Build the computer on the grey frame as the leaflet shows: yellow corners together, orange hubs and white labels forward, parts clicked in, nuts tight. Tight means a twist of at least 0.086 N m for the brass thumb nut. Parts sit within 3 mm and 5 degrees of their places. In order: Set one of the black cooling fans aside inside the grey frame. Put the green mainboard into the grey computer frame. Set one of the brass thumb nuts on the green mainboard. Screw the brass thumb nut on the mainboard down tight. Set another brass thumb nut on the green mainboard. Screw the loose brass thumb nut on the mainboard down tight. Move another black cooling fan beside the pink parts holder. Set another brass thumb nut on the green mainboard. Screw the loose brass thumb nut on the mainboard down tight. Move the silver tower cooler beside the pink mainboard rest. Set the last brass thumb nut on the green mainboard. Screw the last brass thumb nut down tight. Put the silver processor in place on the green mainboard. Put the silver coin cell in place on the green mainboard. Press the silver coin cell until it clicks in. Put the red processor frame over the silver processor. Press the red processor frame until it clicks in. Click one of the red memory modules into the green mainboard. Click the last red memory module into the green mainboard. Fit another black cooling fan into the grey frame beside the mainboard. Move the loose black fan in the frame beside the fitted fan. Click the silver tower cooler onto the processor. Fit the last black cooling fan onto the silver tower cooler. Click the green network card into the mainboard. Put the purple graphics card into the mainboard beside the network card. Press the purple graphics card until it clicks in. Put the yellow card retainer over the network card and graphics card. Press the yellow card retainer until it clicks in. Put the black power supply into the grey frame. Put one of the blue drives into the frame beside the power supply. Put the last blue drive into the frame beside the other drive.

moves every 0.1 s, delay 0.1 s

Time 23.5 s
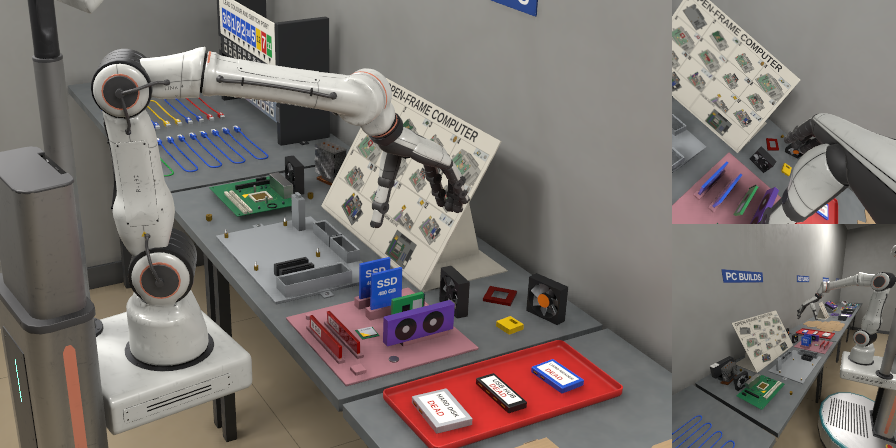C525 R533709715501600500583499556136t521485675i530648677m506649678r482650673l460647646e405638685

hold
Ri499500500m500498500
Ri497500500m500473498r500485502l500497502
Ri494500500m501437479r501441491l502469509
Ri493500499m502424446r502417458l509424494
Rm503447440r503432425l510415454
Rm502479459r502471436l506448436
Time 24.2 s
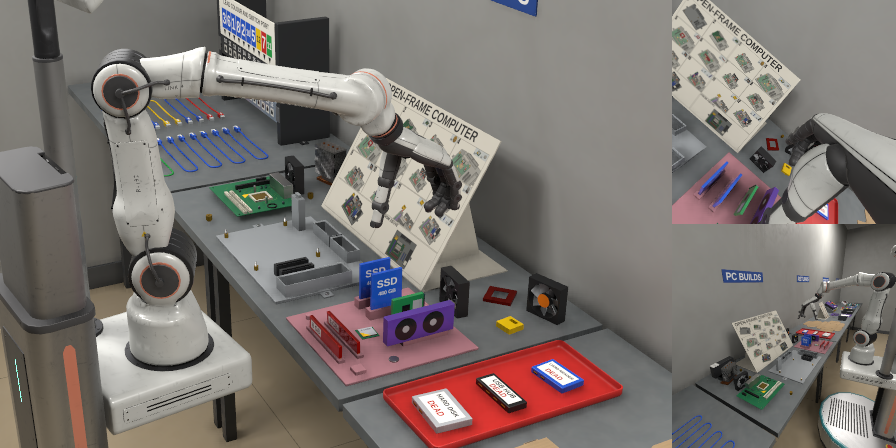C525 R533709715501600500583500556109t521484675i524647677m507582652r483586659l464606654e405638685

Rm501496485r501495468l501487452
R500500500m500499491l500502483
Ri500501500m500500493r501500497l501502492
R497500507500498499500t500506501i500496500
R493500517500496499500t500511501i500490500
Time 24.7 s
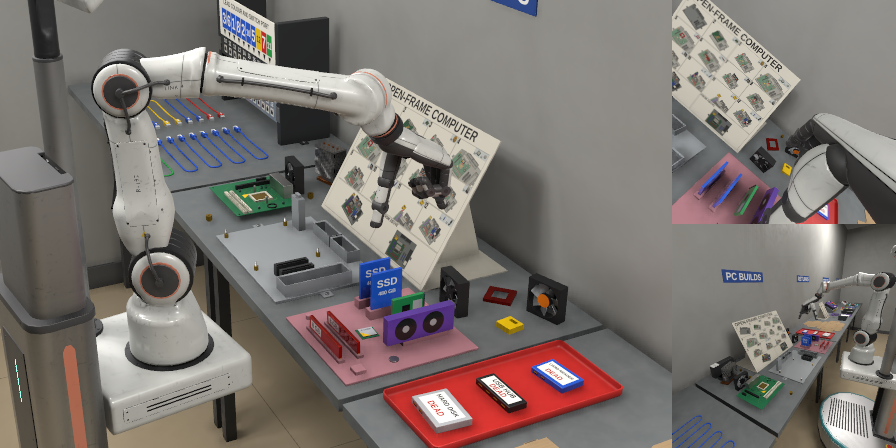C525 R533709715501600500583499556097t521484675i522643678m509562607r486557595l469555588e405638685

R487501531499494498500t500514501i500488500
R482502544499491496500t500513500i500489500
R480502551499489495500t500512500i500495500
R479502554499488495500t500505500i500496500
R479503555499488496500
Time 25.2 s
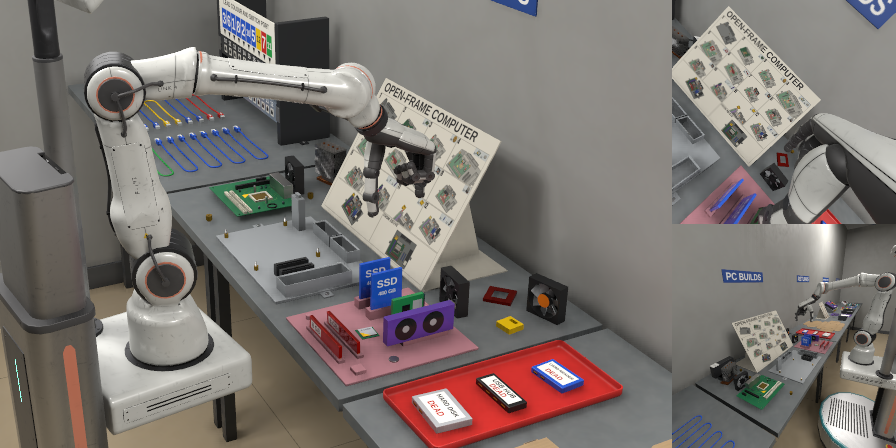C525 R526710733506600498575497567070t522504677i522628678m509562605r486557594l470556585e401638682

R478502554500488496500t500509500i500490500m500500498r499501498l500500498
R478503553500488496500t500503500i500499500m500500501r499500500l500500499
R479503554500488496500t500508500i500494500m500500499r500500499
R479503554500488495500t500497500i500504500m500500501r500500501l500500501
R478502555500487495500
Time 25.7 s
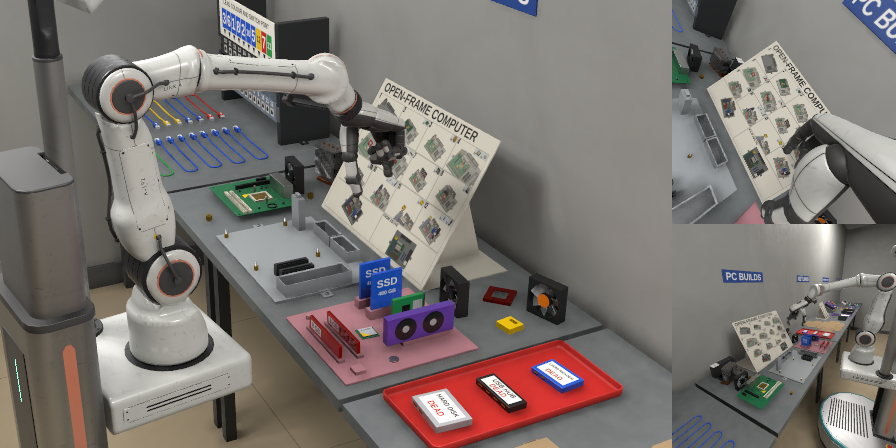C525 R515712763515599497557494582060t522511677i522622678m509562605r486557593l470556584e405638679

R478502554501487496500
R479502554501488496500l501500500
R480503554500488496500
R479502554500488496500
R479502553501488496500
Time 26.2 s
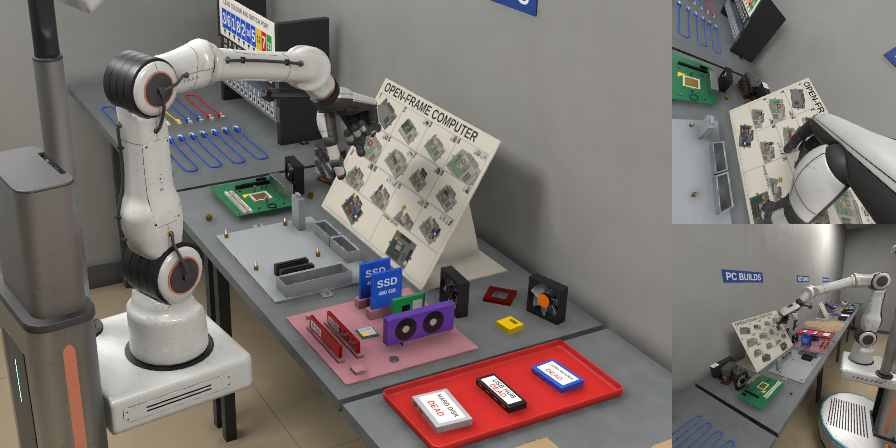C525 R503713794525597499536492593064t521508677i522625678m509562605r486557593l470556585e414637684

R479502554501488496500
R480503553500488496500
R479503554500488496500
R479502553501488496500
R479502554501487496500
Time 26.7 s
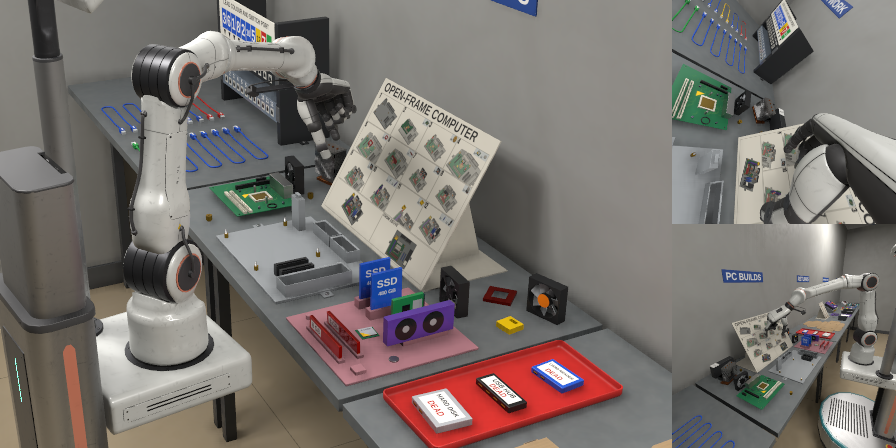C525 R492715824532595502514493599064t521508677i522625678m509562605r486557593l470556584e423638699

R479502554500487496500
R479502554500488496500
R480502554500488496500
R480502552500488496500
R480502553501487495500
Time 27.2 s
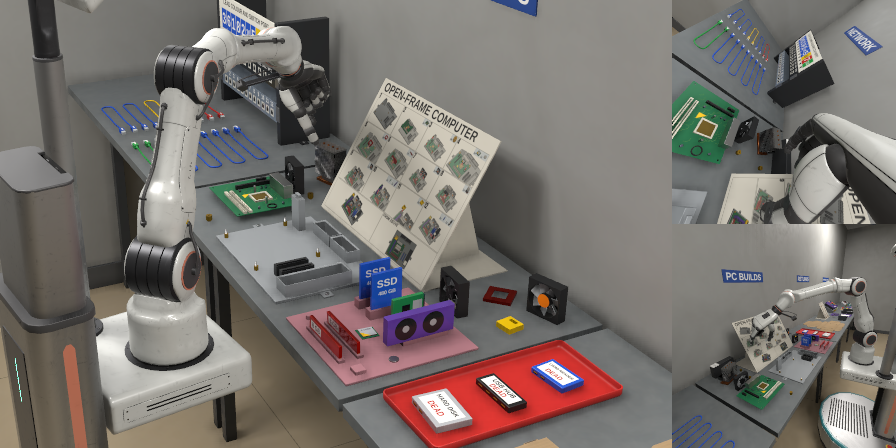C525 R480716854539592507491496599064t521508677i522625678m509562605r486557593l470556584e428645720

R480502552501488495500
R482502548501489496500
R484502542501490497500
R489500532501492498500
R493500521501495499500
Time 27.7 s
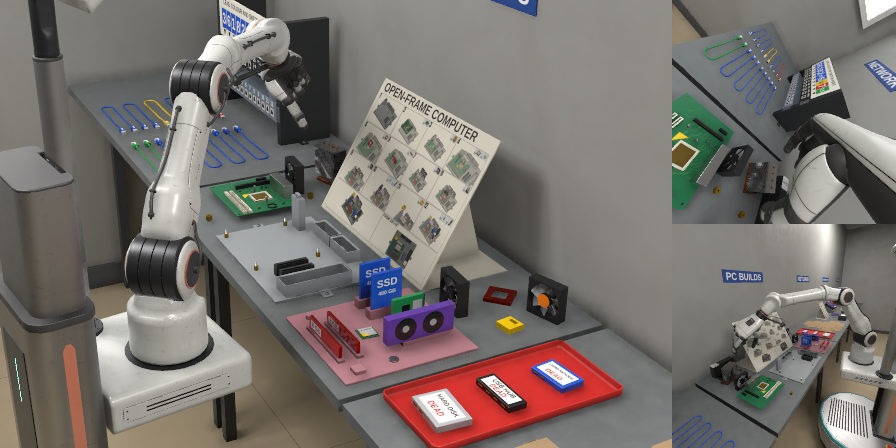C525 R470718881544589514470499595064t521508677i522625678m509562605r486557593l470556584e430658741

R497499510501497499500
R499499503
hold
hold
hold
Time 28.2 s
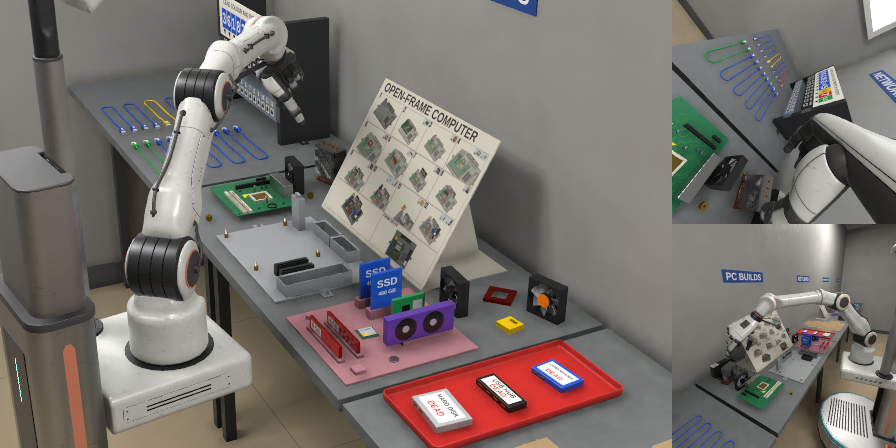C525 R467718888544588517465500594064t522508677i522625678m509562605r486557593l470556584e430663747

hold
R500498498
R500497498
R500497498
hold
hold
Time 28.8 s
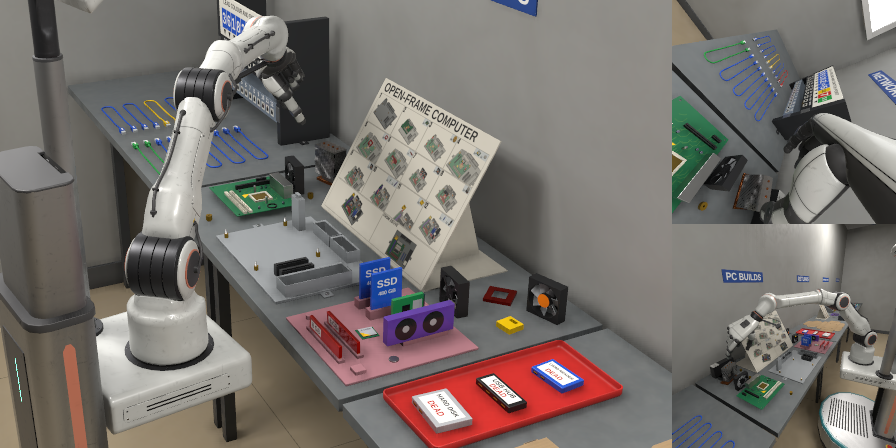C525 R467717888544588517465500594064t522508677i522625678m509562605r486557593l470556584e430663747

R500499498
R500504498e500505500
R500512498e500514500
R500520499e500520500
R500523499e500520500
R500521498e500519500
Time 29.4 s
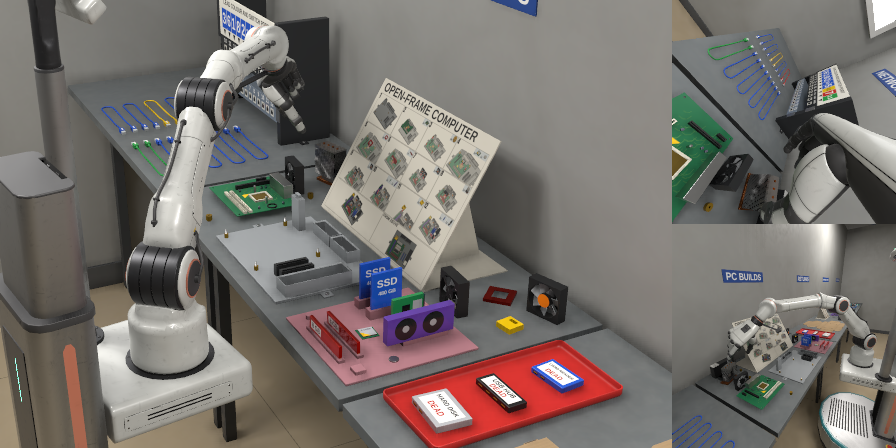C525 R468725888544588517465500594064t522508677i522625678m509562605r486557593l470556584e430667747

R499519498e500520500
R499517499e500521500
R499518499e500521501
R500516499e500521501
R500509498e500518501
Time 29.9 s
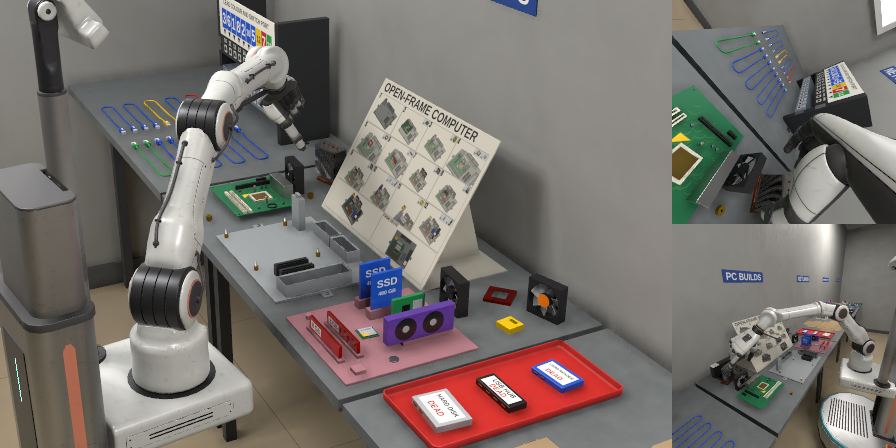C525 R467736888544588517465500594064t522508677i522625678m509562605r486557593l470556584e430678746

R500501498
hold
hold
hold
hold
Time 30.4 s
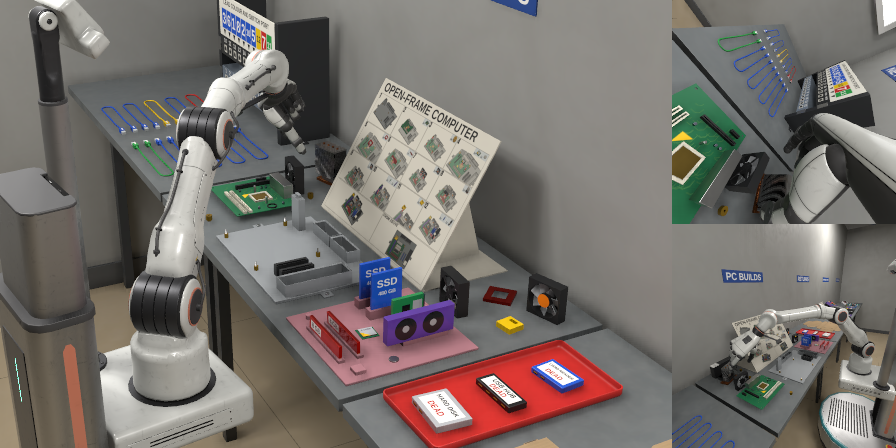C525 R467737887544588517465500594064t522508677i522625678m509562605r486557593l470556584e430682746

R499502500
R498505502500499500500
R498507503500498500500
R499508503
R499512502501499500500
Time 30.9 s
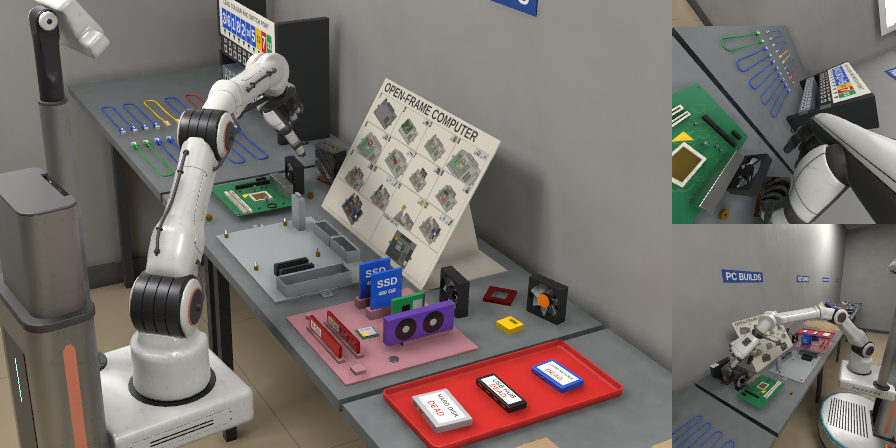C525 R467740889544588517464500593064t522508677i522625678m509562605r486557593l470556584e430684748

R499516501
R499522499500499500500
R499524498
R500520499
R500512499
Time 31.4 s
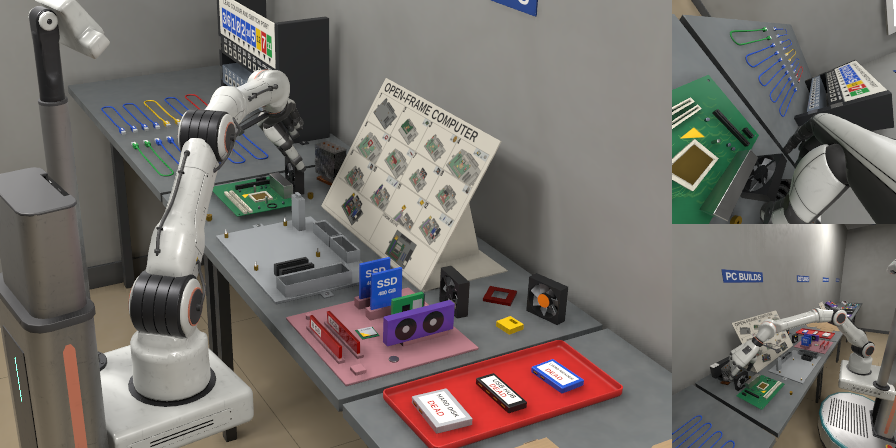C525 R467751890544588518462500593064t522508677i522625678m509562605r486557593l470556584e431685749

R500506498
hold
hold
Rt500503500i500498500
Rt500505500i500496500
Rt500505500
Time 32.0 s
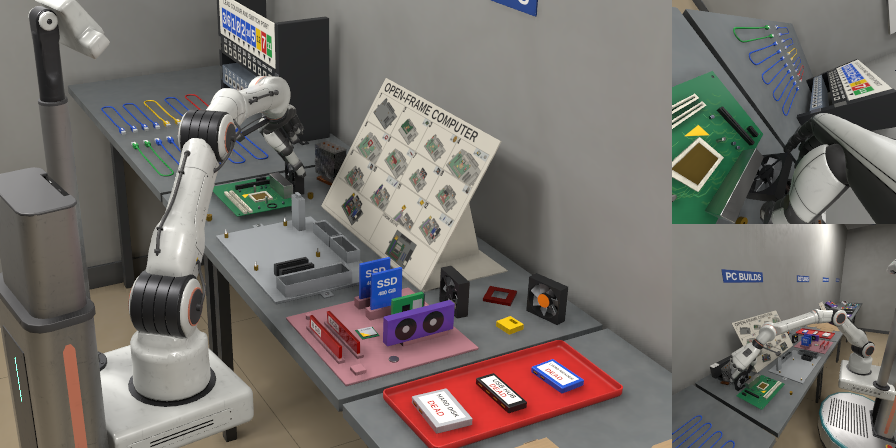C525 R467754890544588518462500593062t522509677i522624678m509562605r486557593l470556584e431685749

Rt500505500i500496500
Rt500504500i500496500
Rt499504500i499496500
Rt499504500i499496500
Rt500504500i500495500
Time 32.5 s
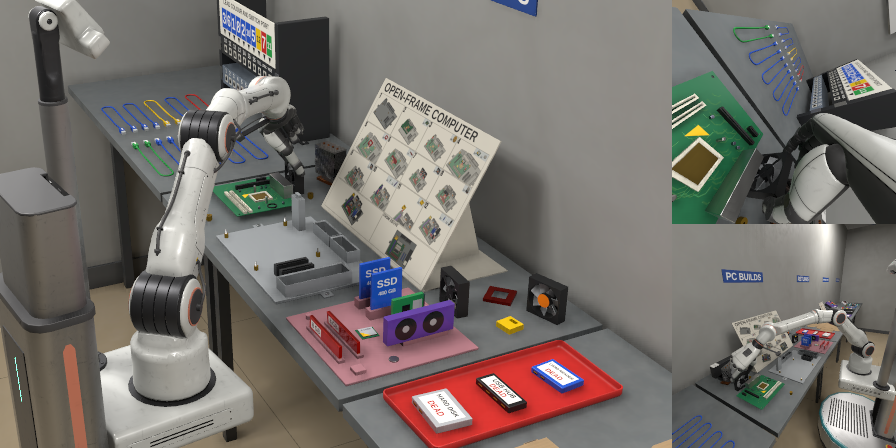C525 R467754890544588518462500593052t521516677i521617678m509562605r486557593l470556584e431685749

Rt500504500
Rt500504500i500495500m500500499
Rt501514499i501486499m500500496r500500497l500500497
Rt502524497i502477497m500500495r500500496l501500496
Rt502525496i503476496m500500495r500500496l501501496
Rt501527496i502474496m500500496r500500496l501501496
Ri502474496m500500496r500501496
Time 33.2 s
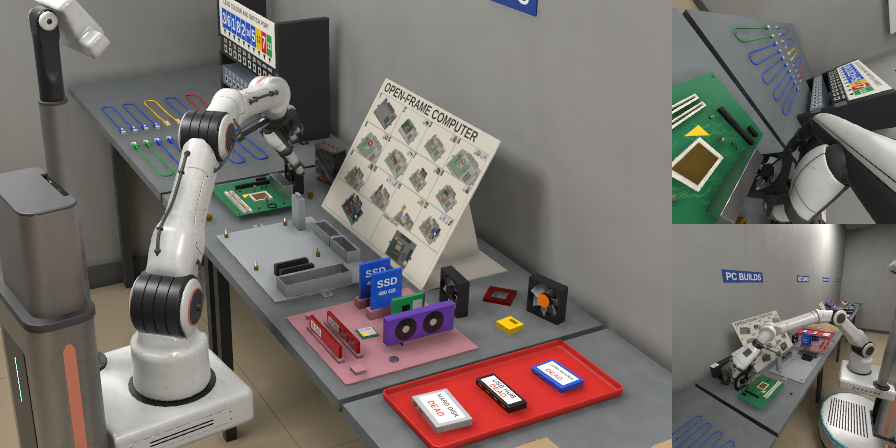C525 R467754890544588518462500593048t522519677i522614678m509562600r486557590l470556581e431685749

Rm500500496r500501496l500501497
Rm500500496r500501496l500501497
R500496499t502527496m501500496r500501496l500501497
R500487499m501500496r500501496l500501497
R501477496500501500500m500501496l500501497
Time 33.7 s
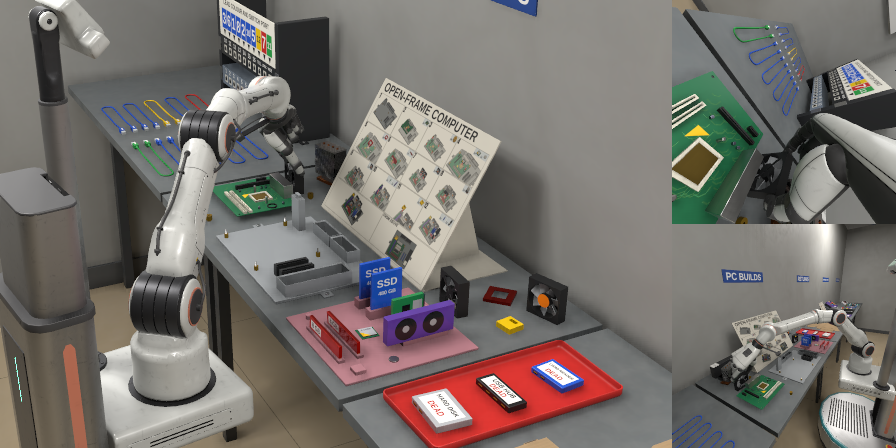C525 R467754890544588518462500593048t521519677i521614678m509562594r486558583l469558575e431685749

R506468485500505500500r499502498
R512465472500509500500
R518472460500513500500
R523483453500516500500m500501499r500502499
R524489450500517500500
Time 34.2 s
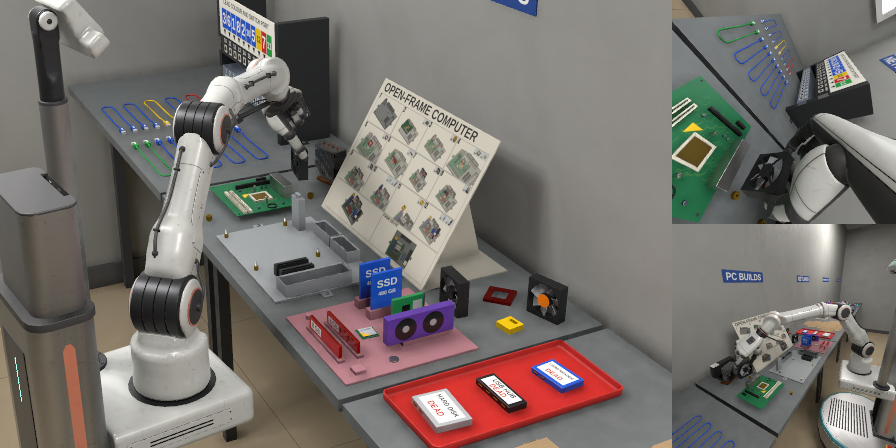C525 R472739879546588513474499597048t521519677i521614678m509563590r486560580l469559573e429676739

R523489450499517500500
R524489449498517500500
R524489450498517500500
R523490448499518499500
R521491448499518499500
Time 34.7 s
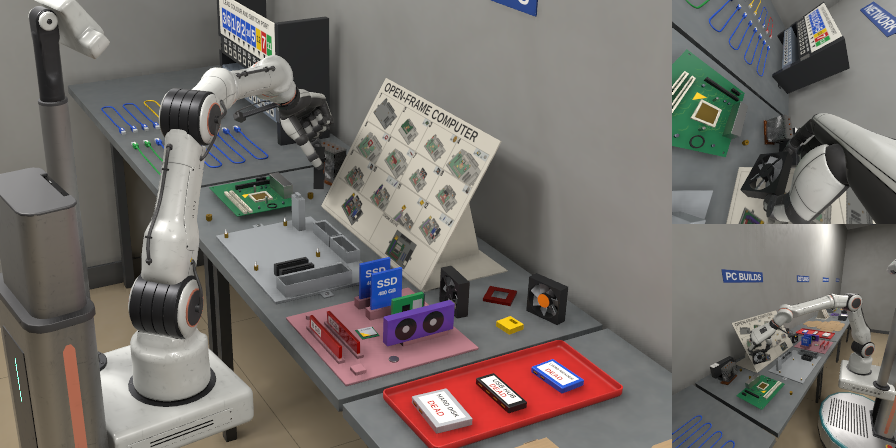C525 R486734851546589499505498600049t521519677i521614678m509564589r486561580l469559572e427665721

R515494447498518499500
R510497445498518500500
R503501444498518500500
R498504443498518499500
R494506443498518499500
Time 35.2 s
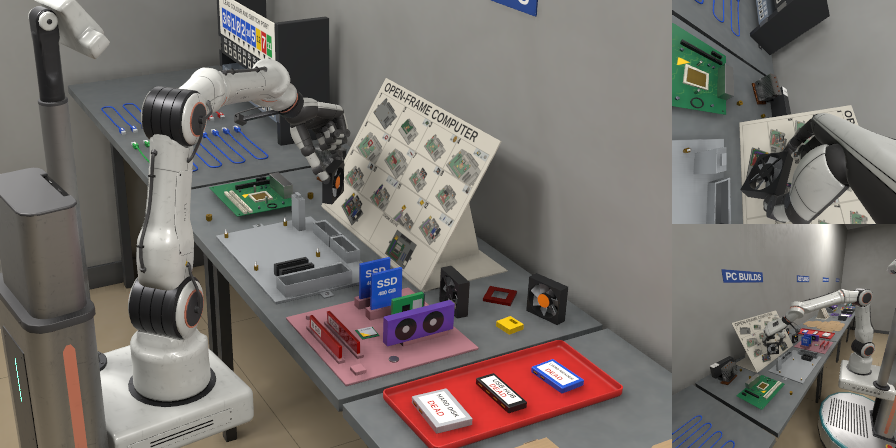C525 R493732822543589484538498593049t521519677i521614678m509564589r486561580l469559572e422659703

R492506444498518500500
R492507444498518500500
R492508445498518500500
R492508443498518500500
R492507445498517501500
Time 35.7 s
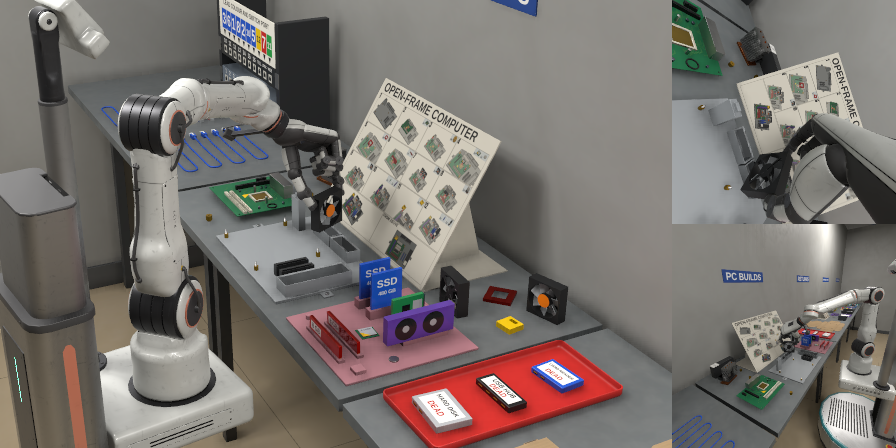C525 R489736791536589471566498575049t521519677i521614678m509564589r486561580l469559572e415657685

R492508444498517501500
R492508445497517500500
R493507452497515500500
R495506461498513501500
R497507475498508501500
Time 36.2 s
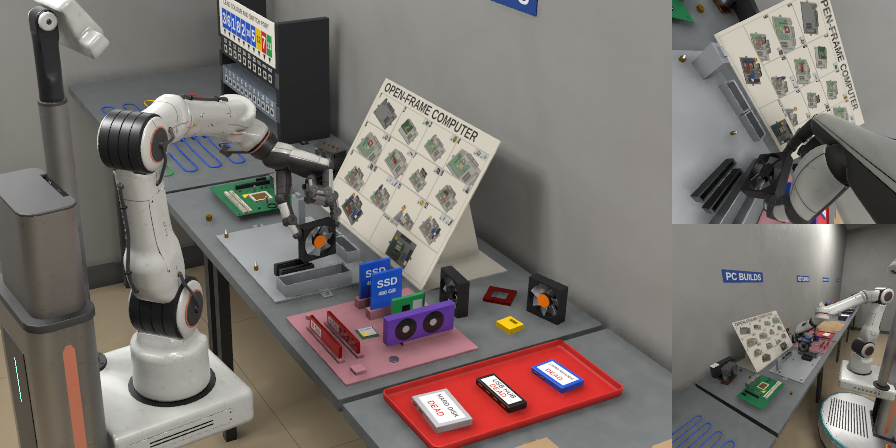C525 R485740762525589462585498552049t521519677i521614678m509564589r486561580l469559572e410659669

R498508488498504500500
R499506495
hold
hold
hold
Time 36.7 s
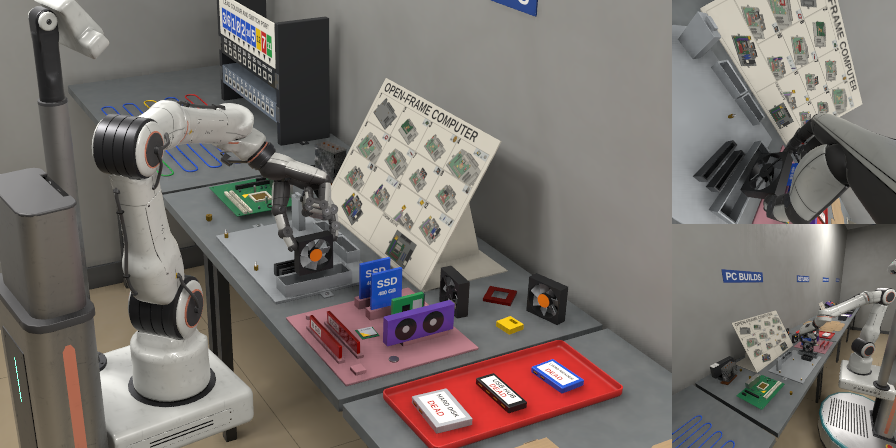C525 R484743754522589459589499545049t521519677i521614678m509564589r486561580l469559572e409659667

hold
hold
R500501500
hold
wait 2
R501504499500501501500
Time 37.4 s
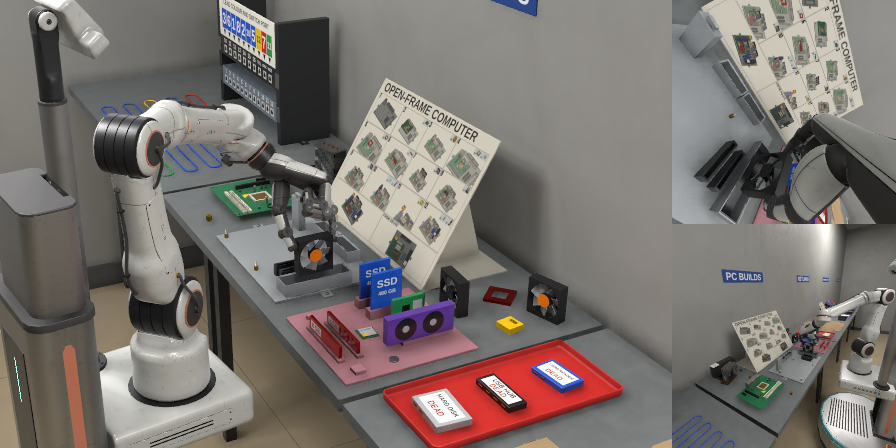C525 R484744754522588459589499545049t521519677i521614678m509564589r486561580l469559572e409659667

R502510498
R502513499
R501513499
R500511499
R500508499
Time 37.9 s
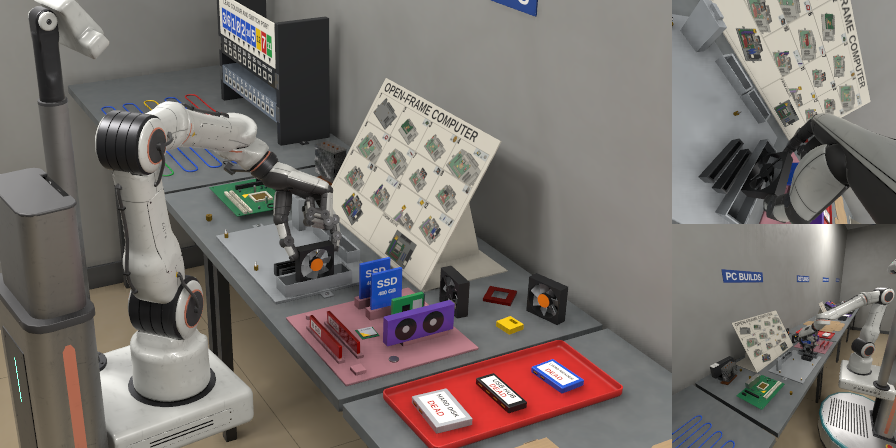C525 R484750754520588458590500544049t521519677i521614678m509564589r486561580l469559572e410659669

R500504500500500500500
hold
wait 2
R500500499
R500502499
R500503499
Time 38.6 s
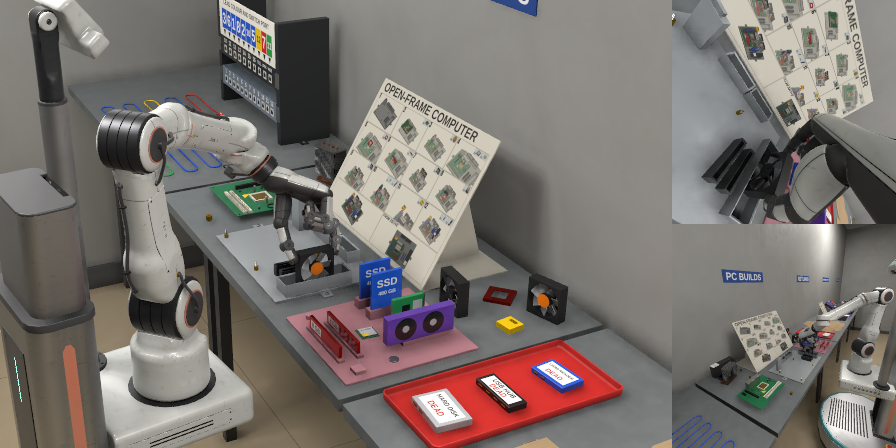C525 R484751754521588458590500544049t521519677i521614678m509564589r486561580l469559572e410659670

R500504500
R500504500
R500499499
hold
hold
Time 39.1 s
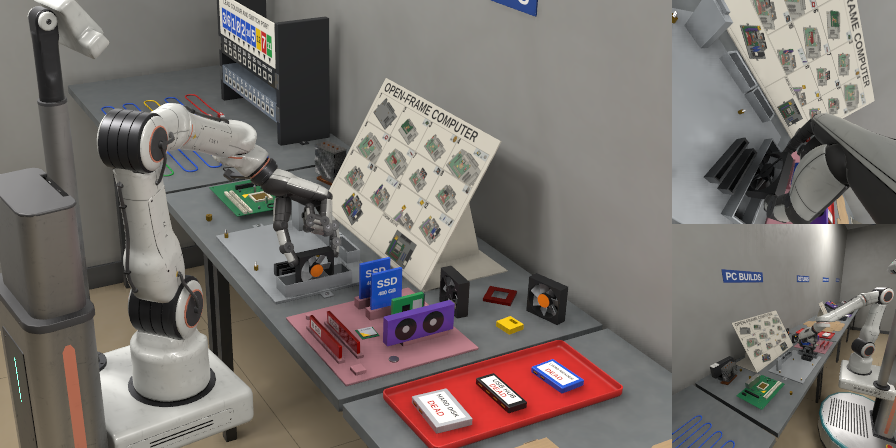C525 R484752754521588458590500545049t521519677i521614678m509564589r486561580l469559572e410659671

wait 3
R500500500t501524497i502477497
Rt500511499i501489499
Rt500499500i500501500
hold
Rt500499500i500501500
Rt500499500i500502500
Rt500497500i500504500
Rt500495500i500505500m500498507r500497504l500500504
Rt500497500i500503500m500497510r500498504l500498505
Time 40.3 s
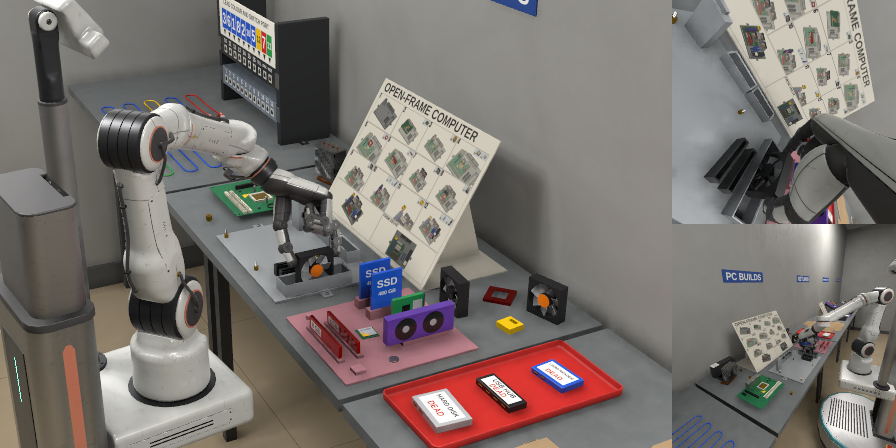C525 R484753754521588458590500545054t521515677i521618678m509564589r486561580l469559572e410659671

Rm500498511r500497509l501497508
Rm500500509r500499506l501498506
Rr500500505l500501504
Rm500501503r500500503l501500502
Rm500500502r500500503l501500502
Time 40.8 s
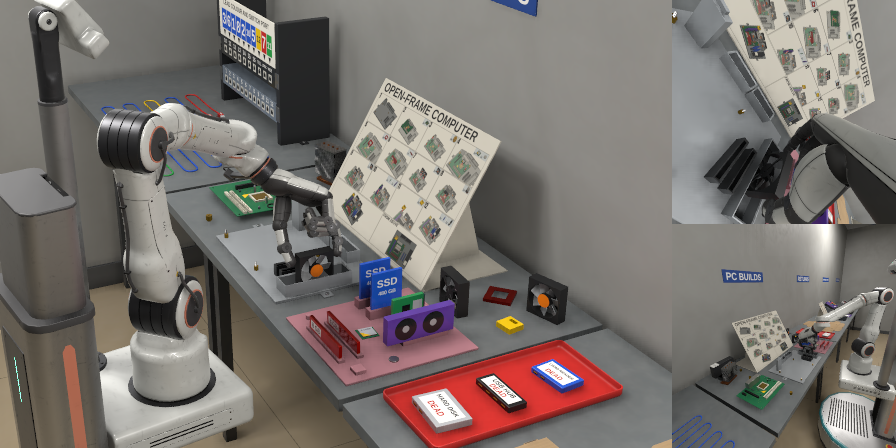C525 R484753754521588458590500544057t521512677i521621678m509562604r486558589l469556582e410659671

Rr500500503
R501499499r500499502l500499502
R501493499r500499502
R500486499
R500479500l501500500
R500476500
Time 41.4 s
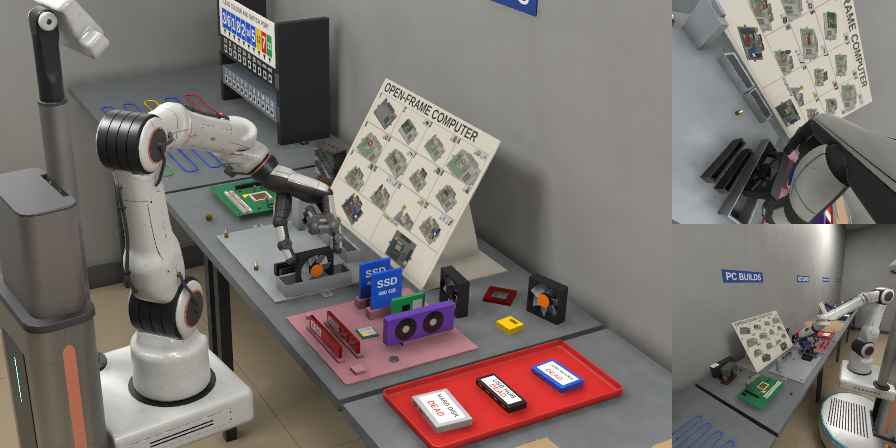C525 R484750754521588458590500545057t521512677i521621678m509561606r486557594l469555585e410659670

R500477499
R500485499
R500492499
hold
hold
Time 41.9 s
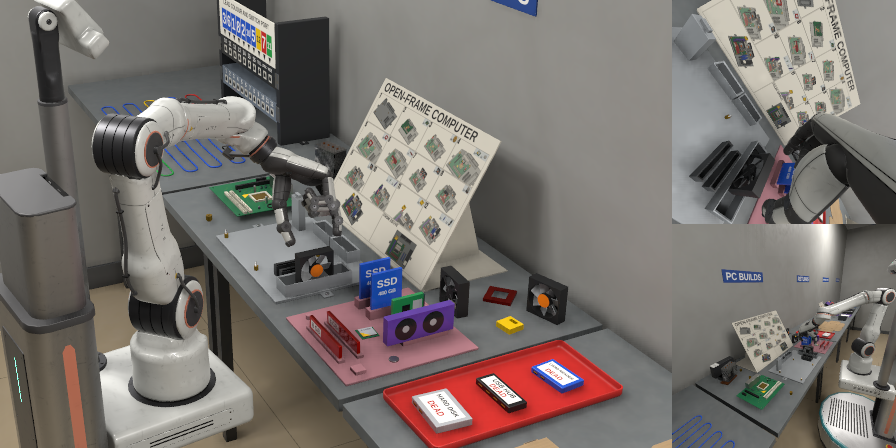C525 R484740754521589458590500545057t521512677i521621678m509561606r486557594l470555585e409659667

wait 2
Rt500496501i502506501m499500509
Rt500487501i506512502m498509536
Rt500478500i508521500m498544563
Rt500478498i508519498m499577558
Ri507512498m501567530
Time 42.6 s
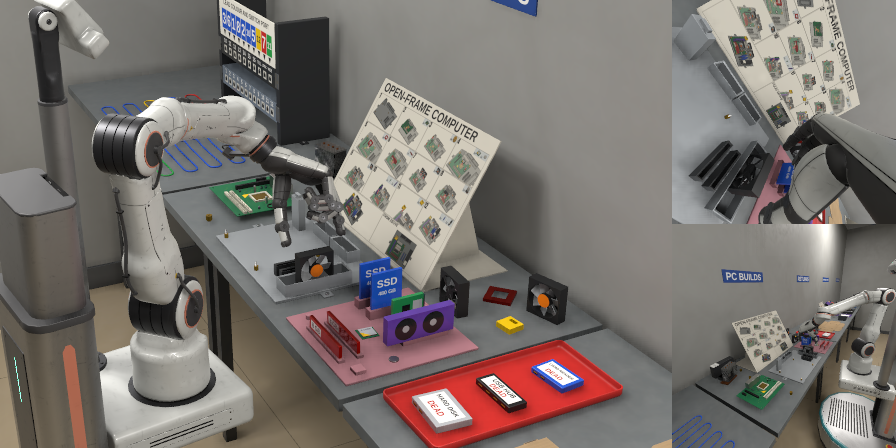C525 R484740754521588458590500544084t521498678i527635680m506573648r486557594l470555585e409659667

Ri504506499m503543506
Rm502518499
hold
hold
Rm500501500
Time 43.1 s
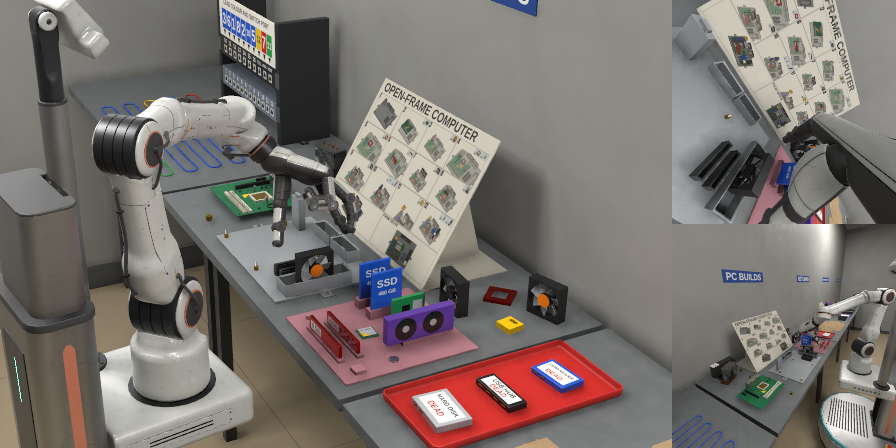C525 R484740754521588458590500544136t521485675i533646678m509649678r486557594l470555585e409659667

hold
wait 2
R498498512501500500500t500508501i501496500m500495500
R496496526502500501500t500514501i501491500m500489500
R493494541504500502500t500514501i500491500m500487501
R491492551506500503500t500512500i500495498m500487500
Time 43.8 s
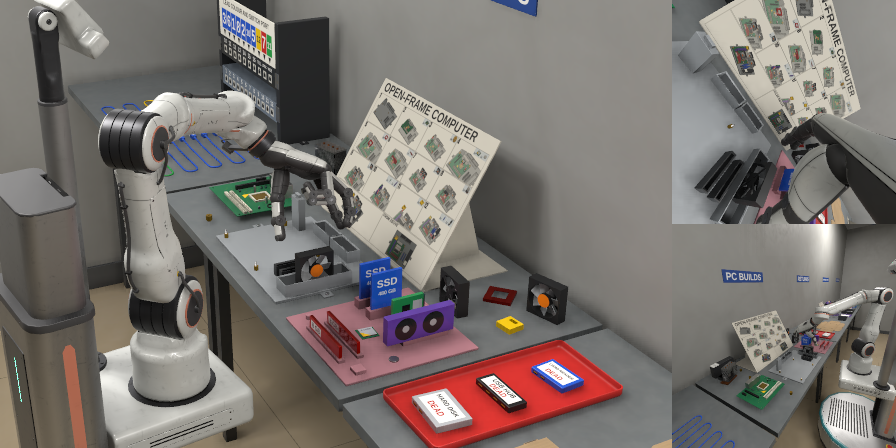C525 R483739762520589460590500544122t521496677i534637680m509641678r486557594l470555585e411658671

R490491556506500503500t500512500i500493499m500488500
R490492556507500503500t500512500i500490500m500488500
R489491558507500503500t500512500i500488500m500488500
R489491557507499503500t500511500i500489500m500488500
R489493559508499503500t500509500i500489500m500488500
